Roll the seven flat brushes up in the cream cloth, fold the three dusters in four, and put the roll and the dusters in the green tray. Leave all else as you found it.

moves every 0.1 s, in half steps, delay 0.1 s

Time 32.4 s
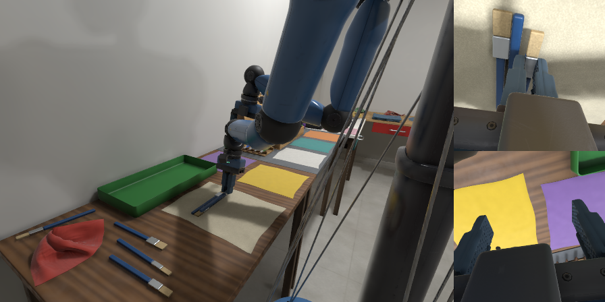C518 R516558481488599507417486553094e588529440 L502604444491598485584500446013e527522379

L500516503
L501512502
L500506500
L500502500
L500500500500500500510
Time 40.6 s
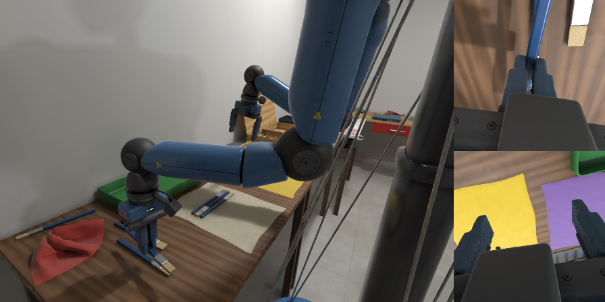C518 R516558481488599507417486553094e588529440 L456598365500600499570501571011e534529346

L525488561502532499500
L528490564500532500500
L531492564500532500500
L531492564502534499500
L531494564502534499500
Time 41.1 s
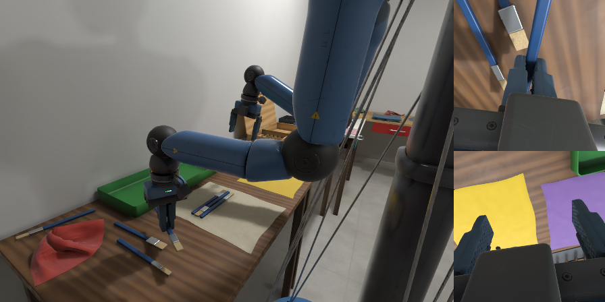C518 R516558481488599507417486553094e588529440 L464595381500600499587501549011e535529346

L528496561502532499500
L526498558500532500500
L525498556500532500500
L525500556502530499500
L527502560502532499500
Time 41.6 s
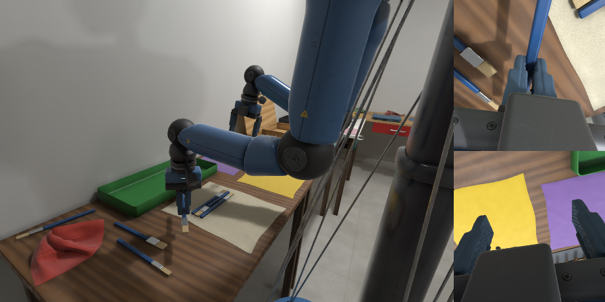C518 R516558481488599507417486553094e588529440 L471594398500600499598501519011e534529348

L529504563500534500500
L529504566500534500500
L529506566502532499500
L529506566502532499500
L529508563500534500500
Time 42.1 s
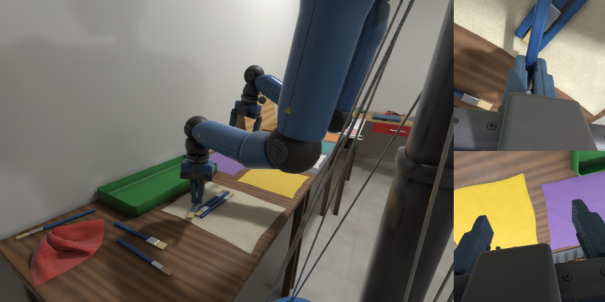C518 R516558481488599507417486553094e588529440 L479596415500600499599500488011e530529354

L526508558500532500500
L524508552502530499500
L522508546502528499500
L517508540502526499500
L512508529500522500500
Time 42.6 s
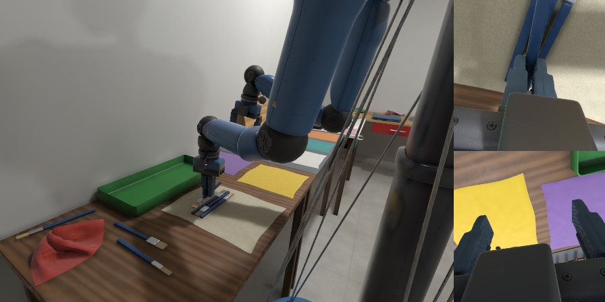C518 R516558481488599507417486553094e588529440 L487598432500600499590500456011e526527364

L509510518500518500500
L506512511501512502500
L504512505
L502516503
L502516503
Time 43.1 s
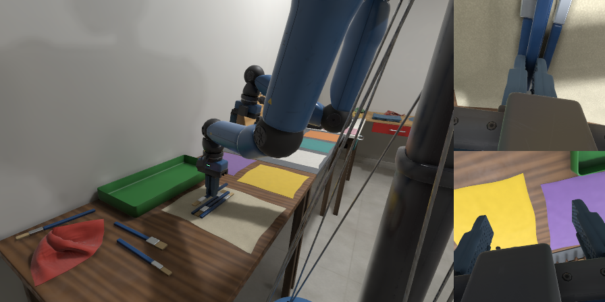C518 R516558481488599507417486553094e588529440 L489602436499600500584500446011e525526367

L501516502
L501516502
L501512502
L501506502
hold
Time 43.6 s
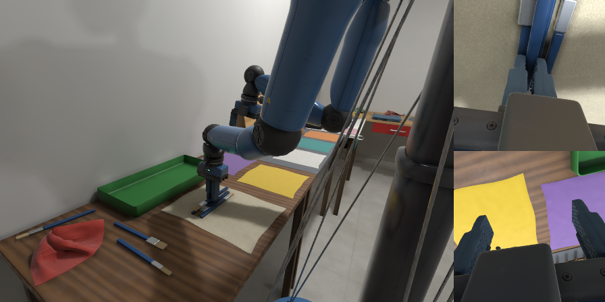C518 R516558481488599507417486553094e588529440 L489606436499600500584500446011e525526368

L500500500500500500510
L500500500500500500507
hold
hold
hold
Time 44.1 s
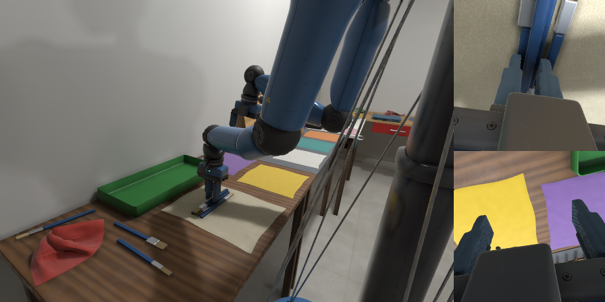C518 R516558481488599507417486553094e588529440 L489606436499600500584500446021e525526368

hold
hold
hold
L500490500
L500478500
L500472500
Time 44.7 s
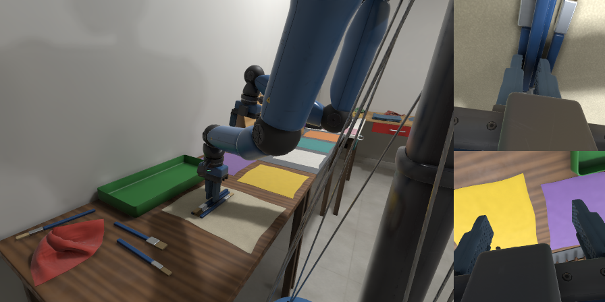C518 R516558481488599507417486553094e588529440 L489605436499600500584501446018e525526367

L499472498500498500503
L496478495499492498500
L493484490499484498504
L486488485500478500500
L480490480500474500506
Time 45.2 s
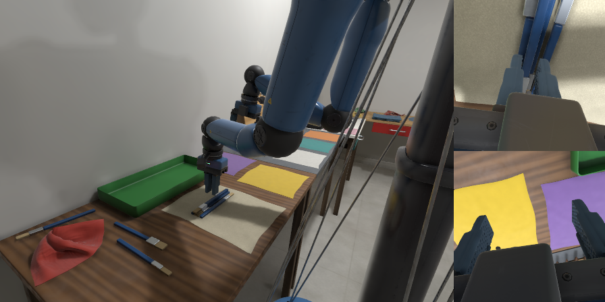C518 R516558481488599507417486553094e588529440 L488599435500600499588500452018e525526366

L472490473500472500500
L467490470502470499508
L465490466502468499500
L461492461500466500500
L460492460498466501500
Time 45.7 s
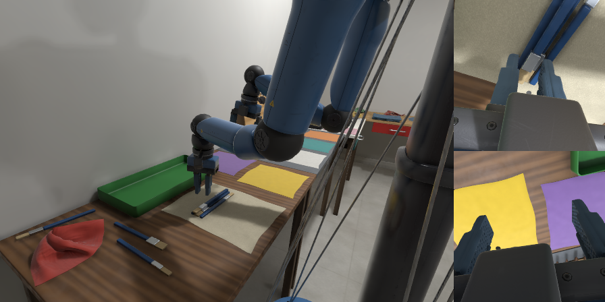C518 R516558481488599507417486553094e588529440 L481596428501600501597500478026e525527362

L460492460500466500504
L459494461500466500500
L460496460500466500500
L461498461500468500500
L464498465500468500500
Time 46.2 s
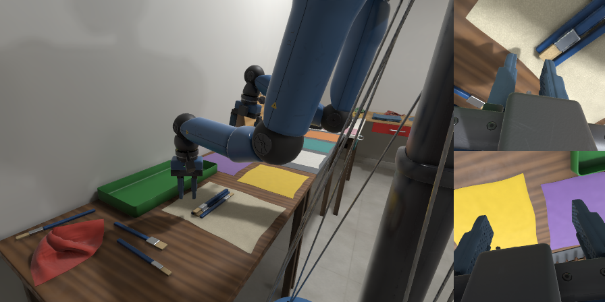C518 R516558481488599507417486553094e588529440 L468594416501600501599499513030e523527358

L465500466498468501500
L465502466498468501503
L464504465500468500500
L463506463500466500500
L461508461498466501500
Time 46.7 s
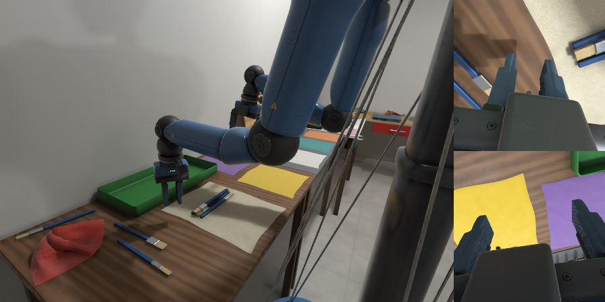C518 R516558481488599507417486553094e588529440 L458595406501600501590499543030e520527357

L461508461498466501500
L461510461500466500500
L463512463500468500500
L465512466500468500500
L467512470500470500500
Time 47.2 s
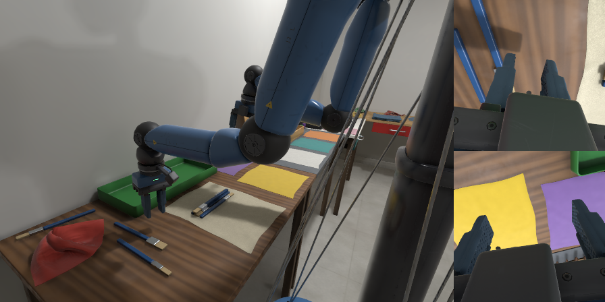C518 R516558481488599507417486553094e588529440 L448598397500600501574499567033e516526357

L472514473498472501500
L478512477498474501500
L485512484500476500500
L489514488501480502500
L492516493
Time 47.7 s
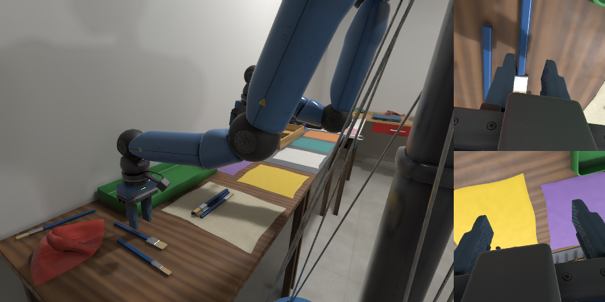C518 R516558481488599507417486553094e588529440 L441602390500600501553499585033e512525357

L495516496500496500500
L499518498
L499520498
L499520498
L499518498
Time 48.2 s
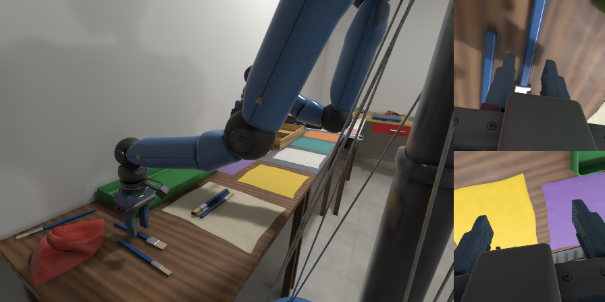C518 R516558481488599507417486553094e588529440 L440607389500600501549499587033e509524358

L499514498
L499510498
L500504500
hold
L500498500500500500467
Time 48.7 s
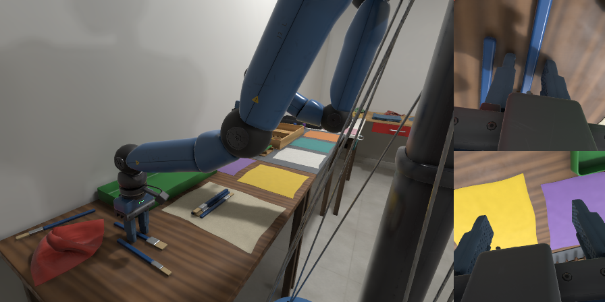C518 R516558481488599507417486553094e588529440 L440610389500600501549499587033e508524358

hold
L500500500
hold
hold
hold
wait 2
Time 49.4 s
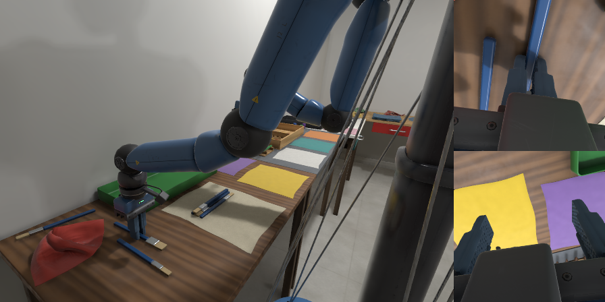C518 R516558481488599507417486553094e588529440 L440610389500600501549499587011e508524358

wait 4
L501492502
L503484500
L503476500
L504470502
L505470504
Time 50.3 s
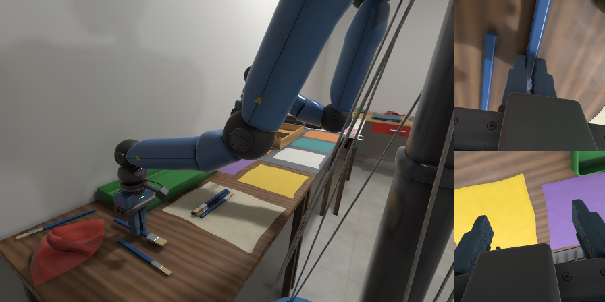C518 R516558481488599507417486553094e588529440 L440606389500600501549499587011e510524357

L505472504
L508478507500492500500
L510484510500484500500
L518486514500480500500
L524484519500476500500
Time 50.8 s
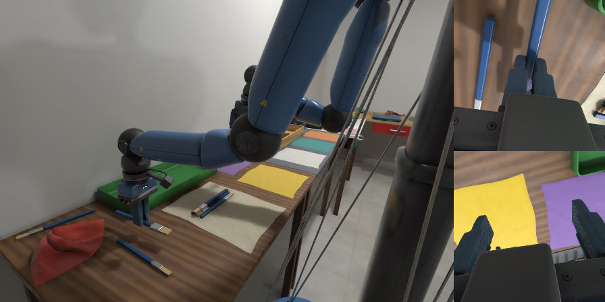C518 R516558481488599507417486553094e588529440 L443600391500600501540499592011e514526357

L529486526499474498500
L532486529500472500500
L537488530500470500500
L540488533500470500500
L542490536500470500500
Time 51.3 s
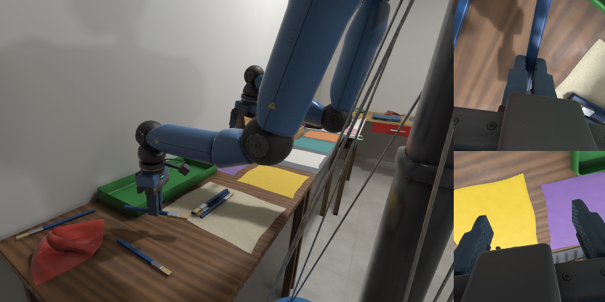C518 R516558481488599507417486553094e588529440 L451596398500600500516500599011e518527356

L542492536499468498500
L542492536500468500500
L541492535502468499500
L540496533502470499500
L538498531500470500500
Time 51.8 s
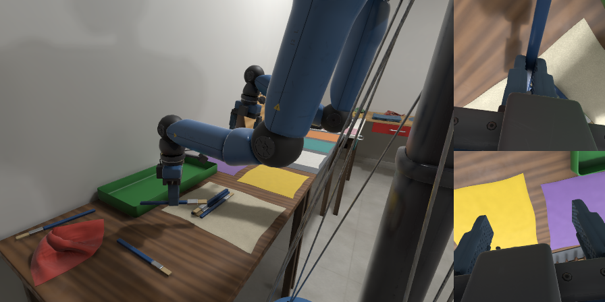C518 R516558481488599507417486553094e588529440 L464594409500600500483500599011e524528357

L537498530500470500500
L536498531500470500500
L538502534500470500500
L541502535502470499500
L542502536502468499500
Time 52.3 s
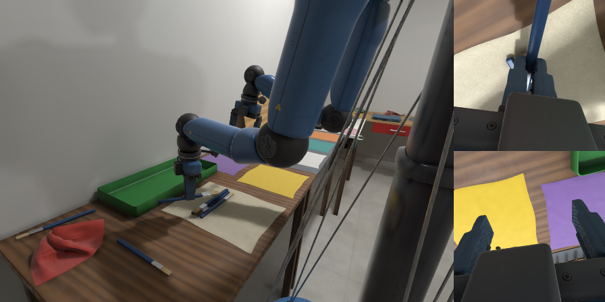C518 R516558481488599507417486553094e588529440 L473594417500600499458500591011e526528357

L542504536500468500500
L542504536500468500500
L541504535502470499500
L537506533502470499500
L534506529500472500500
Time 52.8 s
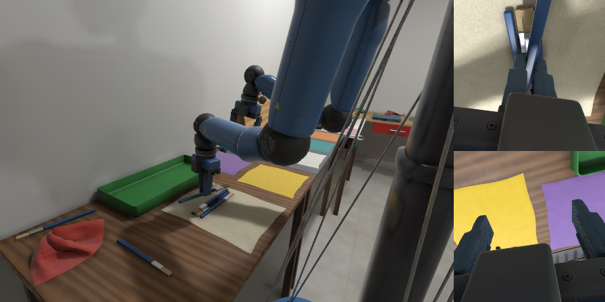C518 R516558481488599507417486553094e588529440 L486596428500600500431500573011e527528360

L529504526500474500500
L526506521500474500500
L519508516502478499500
L513508510502482499500
L508508507500490500500
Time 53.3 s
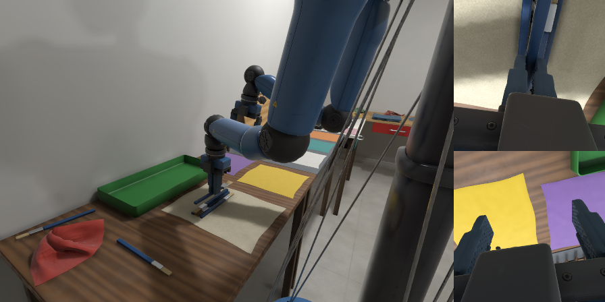C518 R516558481488599507417486553094e588529440 L492598433500600500417500555011e528527362

L505510504
L502514503
L502518503
L504518502
L503516500
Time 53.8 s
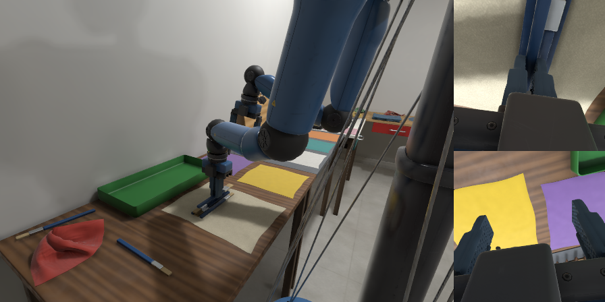C518 R516558481488599507417486553094e588529440 L493601434500600500416500555011e527527363

L500512500
L500506500
L500502500
L500502500500500500510
L500500500500500500507
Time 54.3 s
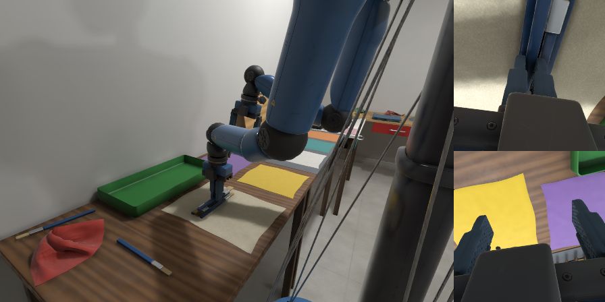C518 R516558481488599507417486553094e588529440 L493604434500600500416500555011e527527364

hold
hold
hold
hold
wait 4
L502490499
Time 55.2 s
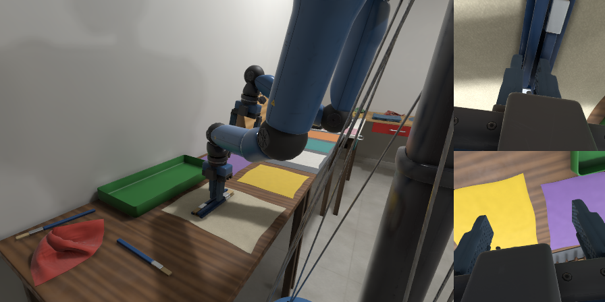C518 R516558481488599507417486553094e588529440 L493604434500600500416500555018e527527364

L502478499
L500472500
L500472500500500500503
L496480495500508500500
L493488490500516500504
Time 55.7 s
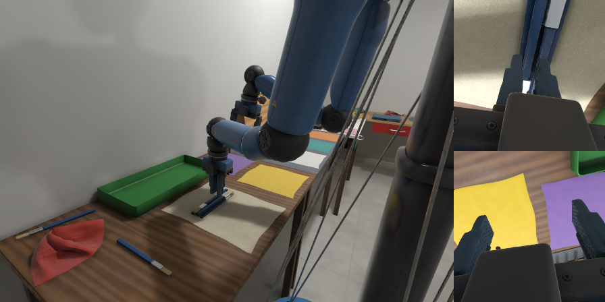C518 R516558481488599507417486553094e588529440 L493599434500600500416500555018e528527363

L487490482500522500500
L481492472500524500500
L477492462500526500500
L472492456500530500504
L469494451500532500500
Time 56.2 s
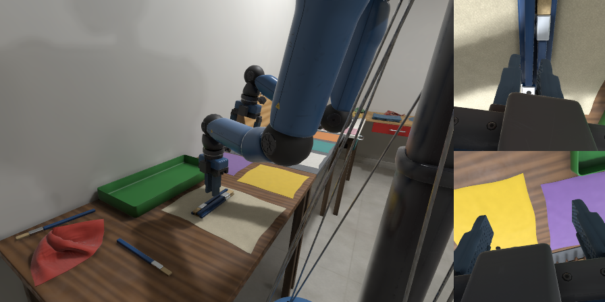C518 R516558481488599507417486553094e588529440 L488595426500600500431500573026e529528357

L467496450500532500500
L465496446500532500500
L464496445498532501504
L464496445498534501500
L465498446500534500500
